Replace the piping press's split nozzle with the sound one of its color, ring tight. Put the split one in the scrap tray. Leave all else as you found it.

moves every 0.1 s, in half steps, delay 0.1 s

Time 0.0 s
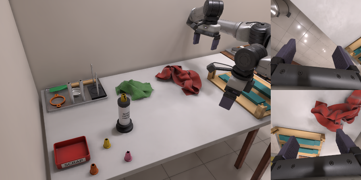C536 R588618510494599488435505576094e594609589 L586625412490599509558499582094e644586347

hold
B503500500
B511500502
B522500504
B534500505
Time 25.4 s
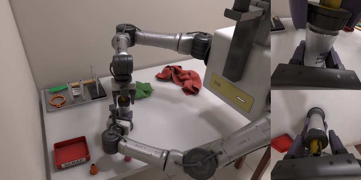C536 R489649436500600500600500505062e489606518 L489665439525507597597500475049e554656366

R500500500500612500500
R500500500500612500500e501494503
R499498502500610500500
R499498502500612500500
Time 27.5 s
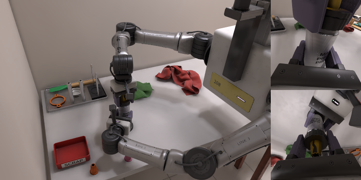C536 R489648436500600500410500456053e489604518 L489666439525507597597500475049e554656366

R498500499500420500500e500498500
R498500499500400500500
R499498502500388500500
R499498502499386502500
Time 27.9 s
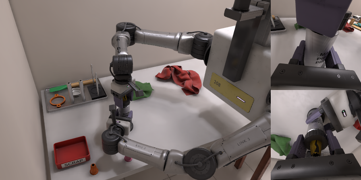C536 R489648436501600500444500417053e489604518 L489666439525507597597500475049e554656366

R498500499499384502500e501498503
R498500499500384500500
R498500499500386500500
R498498499499386502500
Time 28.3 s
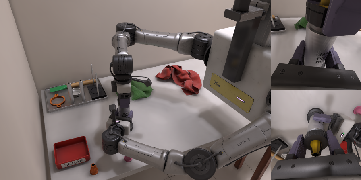C536 R489648436501600500523500403053e489605518 L489666439525507597597500475049e554656366

R498500499499386502500e500500500
R498500499499384502500
R498500499500384500500
R500500500498386499500e501500503
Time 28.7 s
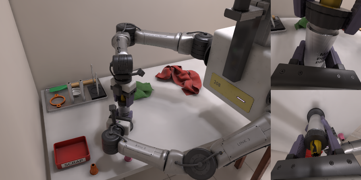C536 R489648436500600500587500450053e489605517 L489665439525507597597500475049e554656366

R500500500498386499500
R500500500497384501500
R499500497500384500500
R501498498500384500500
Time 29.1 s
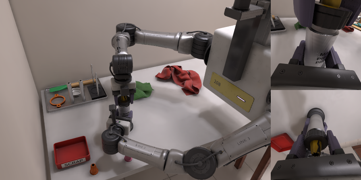C536 R488648436500600500596500529053e489606518 L489666439525507597597500475049e554655366

R501500498500386500500e502496501
R500500500498386499500
R500498500498386499500
R500498500498386499500
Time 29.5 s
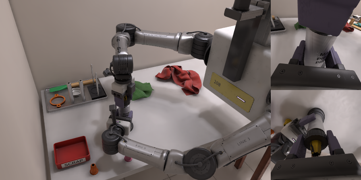C536 R489648436500600500544500590053e489606517 L489666439525506597597500475049e554656366

R501500498500384500500
R500500500500388500500e500498500 Le500502500
R500500500500408500500
R500500500498432499500
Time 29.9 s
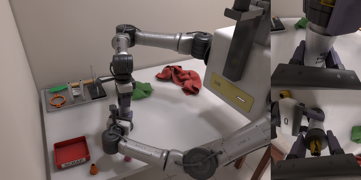C536 R489648436500600500464500593053e489606517 L489666439525507597597500475049e554656366

R498500499498462499500
hold
R500500500500498500500
hold
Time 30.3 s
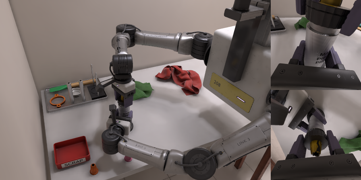C536 R488648436500600500437500578053e489606518 L489666439525507597597500475049e554656366

R500500500500500500510
R500500500500500500508
hold
hold
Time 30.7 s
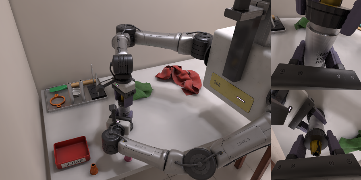C536 R489648436500600500437500577055e489606517 L489665439525507597597500475049e554656366

hold
hold
R498500499500504500500
R498500499500524500500
R500500500500548500500
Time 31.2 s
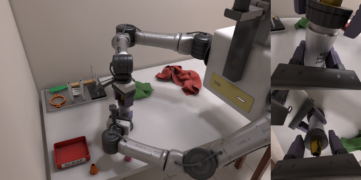C536 R489648436500600500439500579061e489606517 L489665439525507597597500475049e554656366

R500500500500578500500
R500500500500598500500e502494501
R500498500500608500500
R500498500500612500500
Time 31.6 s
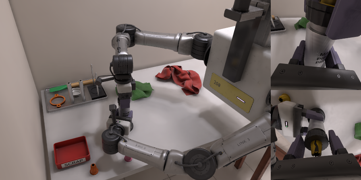C536 R489648436500600500492500600061e489606517 L489666439525507597597500475049e554656366

R498498499500612500500
R498500499500612500500e500492500
R500500500500612500500
R499500502500612500500
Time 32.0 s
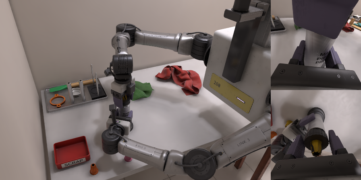C536 R489648436500600500567500575061e489606517 L489665439525507597597500475049e554656366

R499502502500610500500
R500500500500610500500
R500498500498612499500e501492498
R500498500498612499500
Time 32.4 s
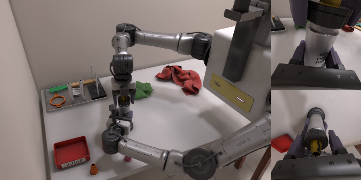C536 R489648436500600500600500505061e489606518 L489665439525507597597500475049e554656366

R498500499500612500500
R500502500501612498500
R500500500501612498500
R500500500500612500500e500496500
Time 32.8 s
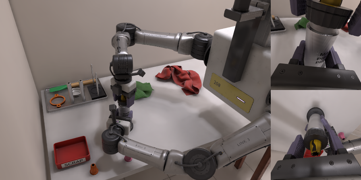C536 R489648436500600500573500432061e489605518 L489665439525507597597500475049e554656366

R498500499500610500500
R498500499500610500500
R500500500500612500500e501496503
R500500500500612500500
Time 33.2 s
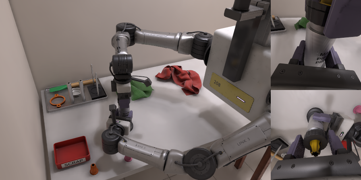C536 R488648436500600500502500400061e489605517 L489666439525507597597500475049e554656366

R499498502500612500500
R500498500500608500500
R500500500500594500500e500496500
R500500500500576500481
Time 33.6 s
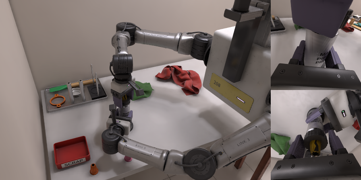C536 R489648436500600500431500427061e489604518 L489665439525507597597500475049e554656366

R500500500500552500500
R500500500500532500500
R500500500500516500500
hold
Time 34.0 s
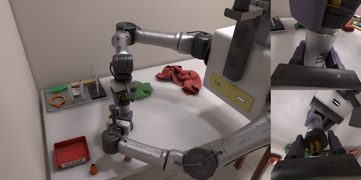C536 R489648436500600500411500455054e489604518 L489666439525507597597500475049e554656366

hold
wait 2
R498500499500476500500
R498500499500450500500
R500500500500420500500e501498503
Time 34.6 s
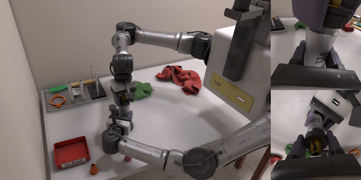C536 R489648436500600500413500450053e489604518 L489665439525507597597500475049e554656366

R500500500500400500500
R500500500500388500500
R498498499500386500500
R498500499500386500500e499498497
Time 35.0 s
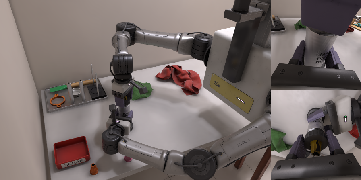C536 R489648436500600500462500407053e489604517 L489665439525507597597500475049e554657366

R498500499500384500500
R498500499497384501500
R500502500498384499500
R500500500500386500500e500500500
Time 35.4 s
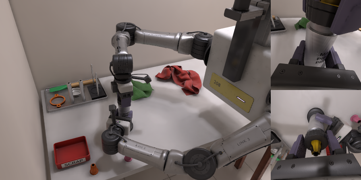C536 R489648436500600500542500409053e489605517 L489666439525507597597500475049e554656366

R498500499499386502500
R498498499498386499500
R498500499498386499500e501500503
R500500500500384500500
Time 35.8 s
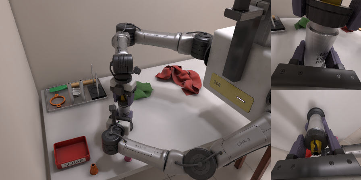C536 R489648436500600500595500468053e489605518 L489666439525506597597500475049e554656366

R500500500500384500500
R500500500500386500500
R501500498500386500500
R501500498498384499500e501498503
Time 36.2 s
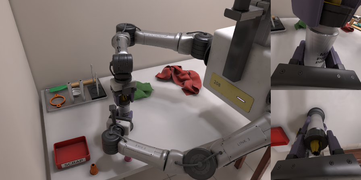C536 R489647436500600500588500548053e489606518 L489665439525506597597500475049e554656366

R500500500498384499500
R500500500500386500500 L499498502
R500500500500386500500
R501500498500386500500e501500503
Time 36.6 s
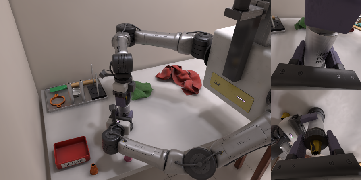C536 R489647436500600500524500597053e489606518 L489665439525507597597500475049e554656366

R498500499500388500500
R498500499500406500500
R498498499500432500500
R500496500499462502500
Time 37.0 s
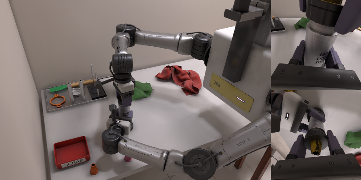C536 R489647436501600500451500587053e489606517 L489665439525507597597500475049e554656366

R500492500
hold
hold
hold
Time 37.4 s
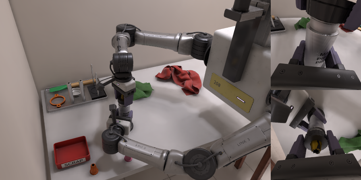C536 R489646436500600500437500577053e489606517 L489665439525507597597500475049e554656366

R500490500
R500476500 L500498500500500500515
R500460500
R498448503e502468501
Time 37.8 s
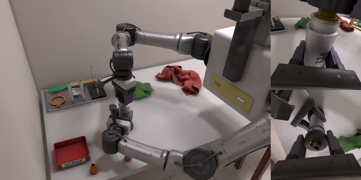C536 R489643436500600500437500578053e489605517 L489665439525507597597500475049e554656366

R499444513e505470508 L498500499
R499450529e511478525
R502466559501502498500e522490553
R502482585e536496580 L502498501
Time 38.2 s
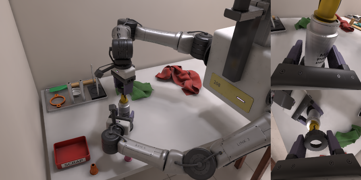C536 R488632440500600500437500578053e490600519 L489665439525507597597500475064e554656366

R502496602 L500492500498498499500
R501504599 L498484496494494499500
R502504574 L495476492485488498500
R500504547 L493474491478480498500
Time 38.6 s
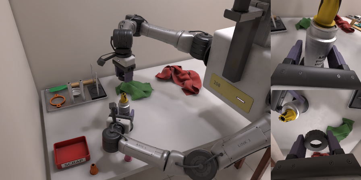C536 R489632460500600500438500578053e499601537 L489663439522510597597499478064e554656364

R499502521500500500500 L493472491474474496500
L492470493473472495500
L493470496472472497500
L495470497472472497500
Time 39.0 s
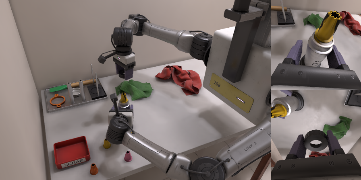C536 R489632464500600500438500578053e502602543 L487657437505528596600493497064e555652353

L497472498472472497500
L497470498472472497500
L496470500472472497500
L496472502472472497500
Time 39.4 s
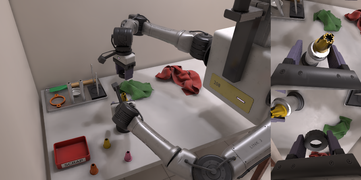C536 R489632464500600500438500578053e502602543 L487651437487547587598493518064e554640343

L498472503472472497500
L499472506473472495500
L501472510473474495500e481398508
L501474510474476496481
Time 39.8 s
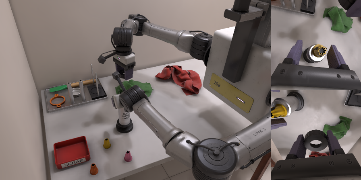C536 R489632464500600500438500578053e502602543 L486645438473564572592496539064e550621340

L500480507480480498500
L501488505488486497500
hold
hold
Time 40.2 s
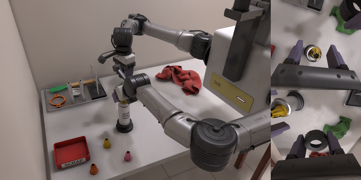C536 R489632464500600500438500578053e502601543 L486642439466572560587500550057e547607343

L500500500500500500500
hold
L500500500
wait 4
L500502500
hold
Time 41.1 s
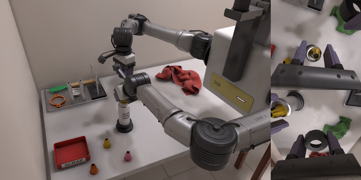C536 R489632464500600500438500578053e502601543 L486642439466572560587500550045e547606343

hold
hold
L500500500500500500474
hold
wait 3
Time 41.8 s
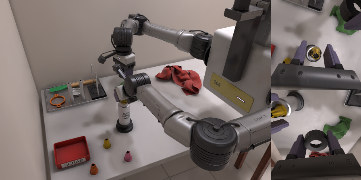C536 R489632464500600500438500578053e502601543 L486642439466572560587500550042e547606343

hold
hold
hold
hold
L500500500500500500495
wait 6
L500492500
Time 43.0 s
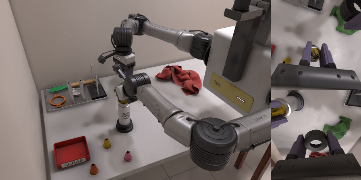C536 R489632464500600500438500578053e502601543 L486642439466572560587500550023e547606343

L500484500
L498474499500494500500
L491468495500488500500
L477464484500478500500
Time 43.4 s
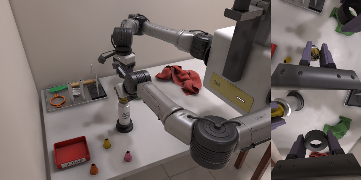C536 R489632464500600500438500578053e502601543 L486638439464573559585500552023e547604343

L459468471500470500500
L435484456499466502500
L421504445499466502500
L414522441500468500500
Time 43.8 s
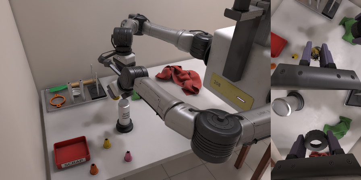C536 R489632464500600500438500578053e502601543 L476633432453573550572500569023e547599344

L415534439500472500500
L417546441500474500500
L418550442500474500500
L422554444499476502500
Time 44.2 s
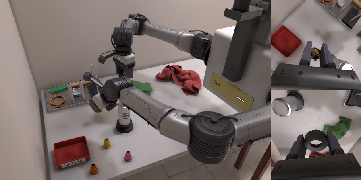C536 R489632464500600500438500578053e502601543 L459641419444573540557499582023e546603346

L425558446499476502500
L426564444499476502500
L430566446500476500500
L438566448500478500500
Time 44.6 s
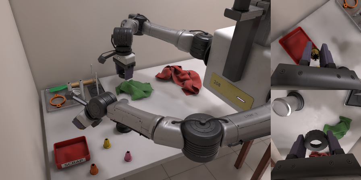C536 R489632464500600500438500578053e502601543 L443653408438573529542500591023e543611353

L445564455499480502500
L460550466499484502500
L475532480500488500500
L489516491
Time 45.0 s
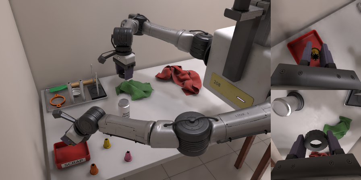C536 R489632464500600500438500578053e502601543 L433664399434573521530500595023e541619364

hold
hold
hold
L505512496
